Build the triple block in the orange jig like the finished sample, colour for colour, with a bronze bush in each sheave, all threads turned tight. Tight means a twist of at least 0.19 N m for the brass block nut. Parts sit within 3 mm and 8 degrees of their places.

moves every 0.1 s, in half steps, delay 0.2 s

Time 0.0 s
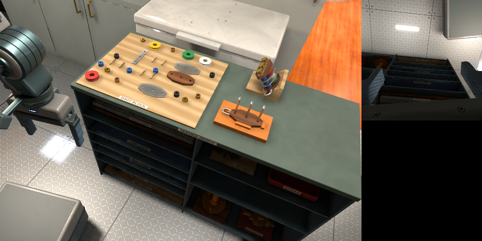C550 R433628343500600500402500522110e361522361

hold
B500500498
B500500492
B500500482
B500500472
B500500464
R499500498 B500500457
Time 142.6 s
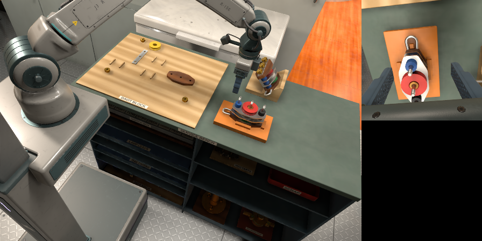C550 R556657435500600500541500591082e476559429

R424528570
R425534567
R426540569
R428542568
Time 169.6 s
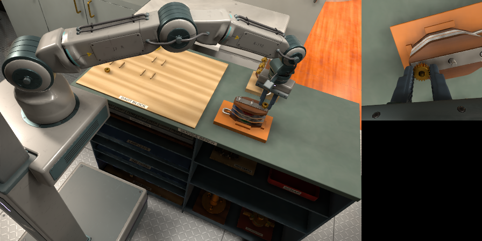C550 R585665414500600500429500570022e500587401

R498504501500612500500
R498502501500612500500
R498502501500612500500
R498502501500612500500
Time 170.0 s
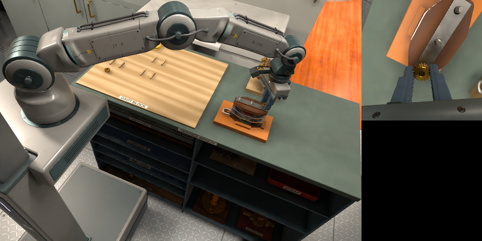C550 R585666414500600500503500600022e499588404

R498502501500612500500
R498502501500612500500
R499502503500612500500
R499502503500612500500
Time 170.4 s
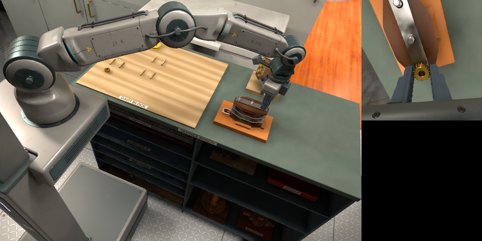C550 R585666414500600500568500573022e499588406

R499502503499612498500
R501502502499612498500
R501502502500612500500
R501502502500610500500
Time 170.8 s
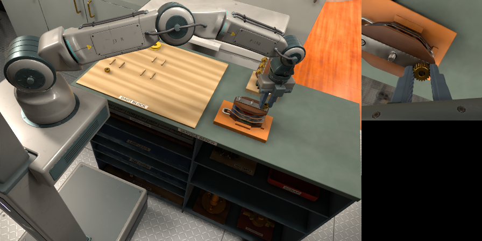C550 R585666414500600500599500490022e499589409

R501502502499610498500
R501502502499606498500
R501502502499584498500
R500502500499556498511
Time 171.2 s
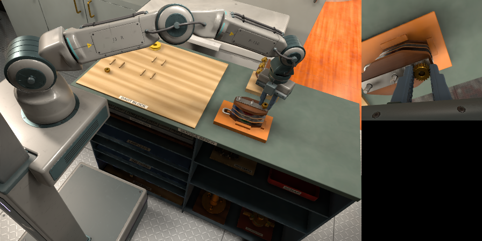C550 R584666414500600500562500422022e499591411

R500502500500530500500
R501502502500514500500
hold
hold
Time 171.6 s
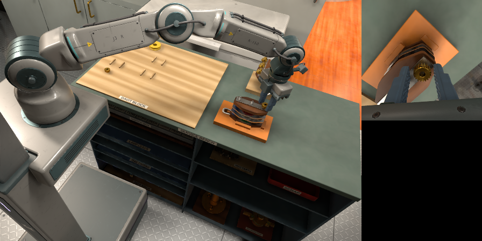C550 R585666415499600500538500407033e498591411

hold
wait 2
R500498500500454500500
R499500498500408500500
R499500498500390500500
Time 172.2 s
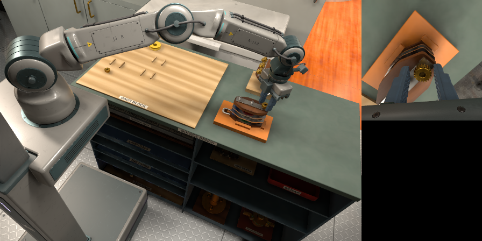C550 R585666415500600500541500409033e498591411

R500500500500390500500
R500498500500388500500
R500500500501388502500
R500500500501388502500
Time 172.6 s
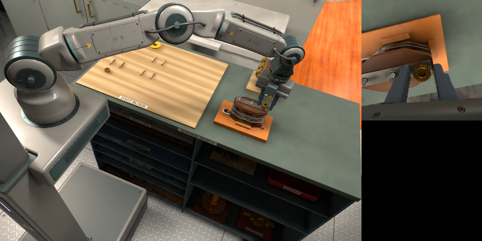C550 R585666415500600500594500465033e499589409

R500502500500388500500
R498500501500388500500
R498498501498390501500
R500498500498390501500
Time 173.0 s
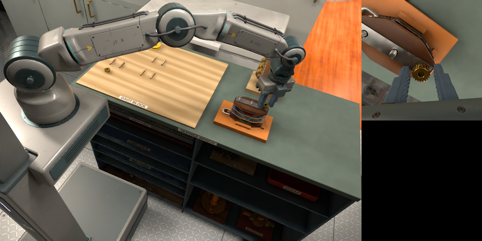C550 R585666415500600500589500545033e499589407

R500500500500388500500
R500500500501388502500
R499500498501388502500
R500502500500388500500
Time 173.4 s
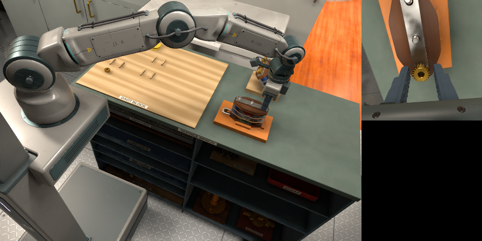C550 R585666415500600500528500596033e499588404

R498500501500388500500
R500498500498390501500
R500500500498390501500
R500500500500388500500
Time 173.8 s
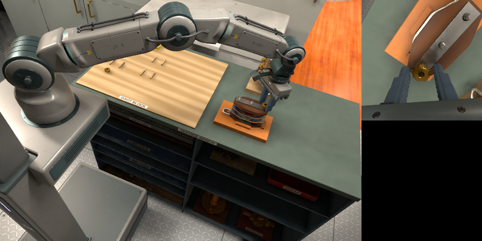C550 R584666414500600500449500586033e500588402

R500500500500388500500
R500500500501388502500
R499502503501388502500
R500500500500388500500
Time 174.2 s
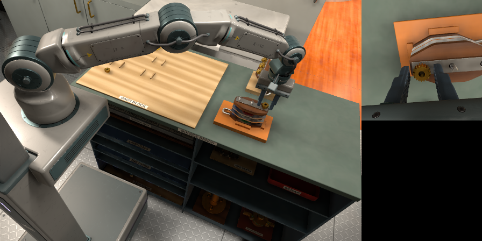C550 R585666415500600500402500522033e500588399

R499498498500390500500
R500498500500390500500
R500500500500394500500
R500500500500416500500
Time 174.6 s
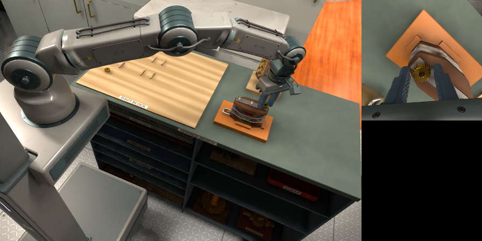C550 R585666415500600500417500444033e501589396

R498500501500444500467
R500500500500470500500
R500500500500488500500
R500500500500496500500
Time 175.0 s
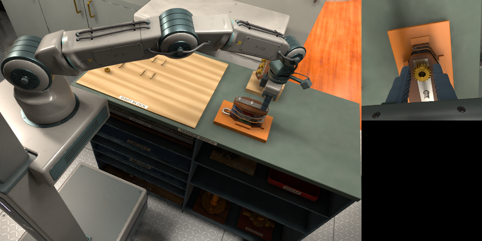C550 R584666415500600500458500409023e501589395

hold
hold
R500500500500546500500
R500500500500592500500
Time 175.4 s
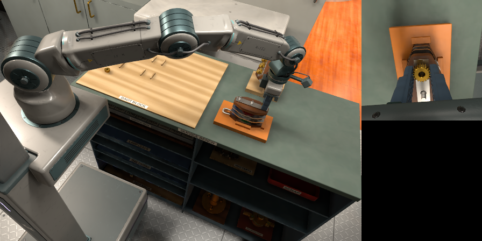C550 R585666414500600500461500408022e501589395

R500500500500610500500
R500500500500610500500
R500500500499612498500
R500500500499612498500
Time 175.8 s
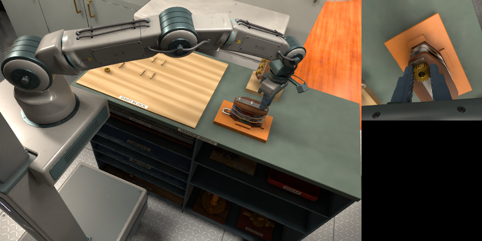C550 R585666415500600500415500448022e500589397

R500500500500612500500
R500500500500612500500
R498500501499612498500
R498498501499612498500
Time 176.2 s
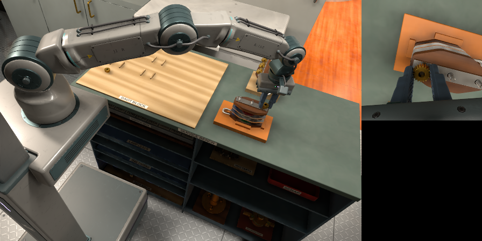C550 R585666415500600500404500527022e500589400

R498498501500612500500
R500498500500610500500
R500498500499610498500
R500498500499612498500
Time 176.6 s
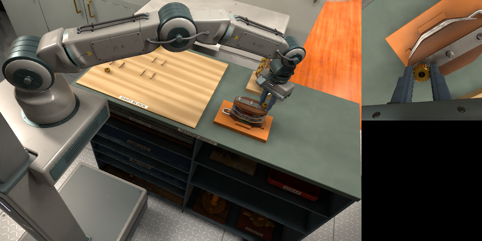C550 R585666414500600500454500589022e500588402

R500498500500612500500
R501498502500612500500
R501498502499612498500
R498498501499612498500
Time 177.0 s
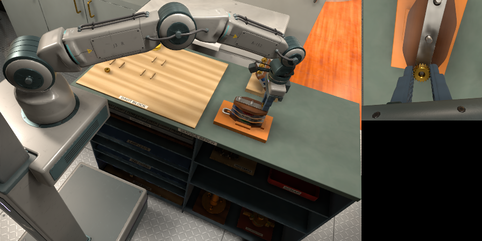C550 R585666414499600500533500594022e499589405

R498498501499612498500
R498498501500612500500
R500498500500610500500
R500498500499610498500
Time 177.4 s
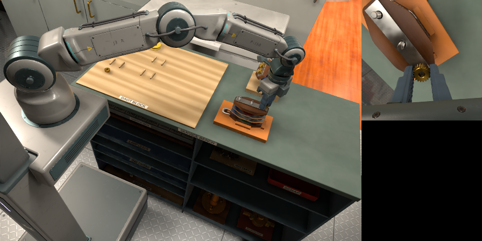C550 R585666414500600500592500540022e499590407

R500498500499612498500
R500498500499612498500
R500498500499612498500
R500498500499606498500
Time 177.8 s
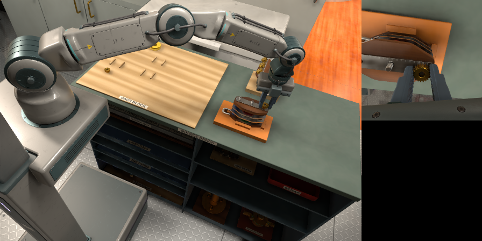C550 R585667414499600500592501460022e499591410

R500498500499582498500
R500498500499554498511
R500498500499530498500
R500498500499514498500
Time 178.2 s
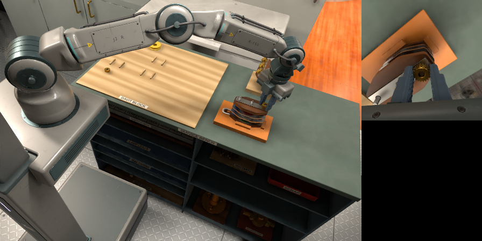C550 R584667415499600500551501414022e498591411

R500500500500506500500
hold
hold
hold
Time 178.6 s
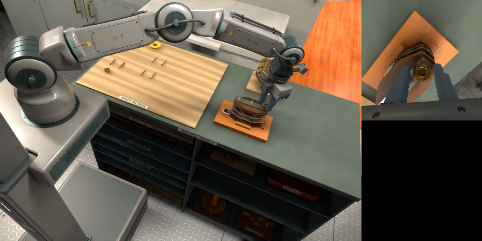C550 R585666415500600500537500407033e498591411

hold
hold
R500500500500454500500
R500500500498408501500
R500498500498390501500
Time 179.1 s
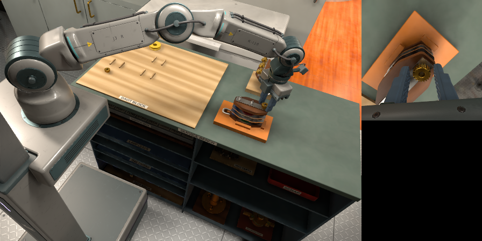C550 R585666415500600500541500409033e498591411

R500498500500390500500
R500500500500388500500
R500500500501388502500
R498500501501388502500
